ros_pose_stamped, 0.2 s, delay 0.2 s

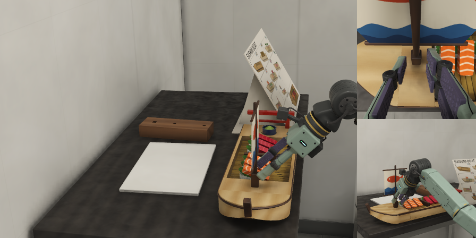R 576 425 103, 70 -1 -72, -1 -100 0, 32. Base. Camera 481 1581 652, 23 -91 -34, -97 -23 -5
pose: {position: {x: 0.5758, y: 0.4246, z: 0.1025}, orientation: {x: 0.927, y: -0.004, z: 0.376, w: 0.001}}
gripper: {position: 0.0320}
base: {forward: 0.0000, left: 0.0000, turn_left: 0.000}

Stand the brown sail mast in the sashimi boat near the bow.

pose: {position: {x: 0.5470, y: 0.4365, z: 0.1311}, orientation: {x: 0.953, y: -0.004, z: 0.301, w: 0.001}}
base: {forward: 0.0001, left: 0.0000, turn_left: 0.000}
